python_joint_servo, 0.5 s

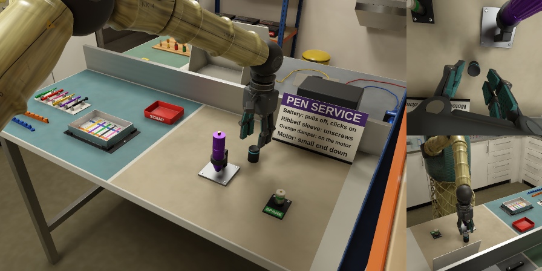R joints 120 -7 -25 65 29 -62 170, 948 -314 89, -1 1 -100, 21 98 0, 50. Torso joints 603. Base. Camera 193 -623 632, 69 45 -56, 55 -84 1
arm.servo_j([2.092, -0.128, -0.436, 1.127, 0.505, -1.087, 2.973])
arm.gripper.move(0.050)
torso.move(0.603)
base.move(0.000, 0.000, 0.000)

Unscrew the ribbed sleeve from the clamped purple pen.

arm.servo_j([2.276, -0.196, -0.431, 1.304, 0.507, -1.119, 2.955])
